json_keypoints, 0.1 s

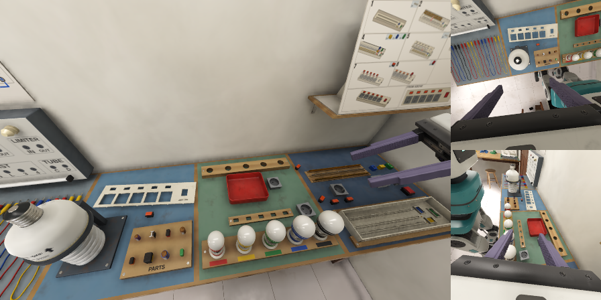R 352 -355 277, 18 79 -59, 98 -22 0, 70. L 268 350 450, 0 0 -100, 0 -100 0, 128. Base. Head -6 43. Camera 152 -8 550, 73 -7 -68, -10 -99 0
{"right": {"points": [330.6, -449.2, 348.3, 307.8, -345.1, 277.1, 395.6, -364.7, 277.3]}, "left": {"points": [267.6, 350.1, 569.7, 267.8, 276.1, 449.7, 267.6, 424.1, 449.7]}, "base": [0.0, 0.0, 0.000], "head": [-0.100, 0.751]}

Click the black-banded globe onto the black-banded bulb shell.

{"done": true}
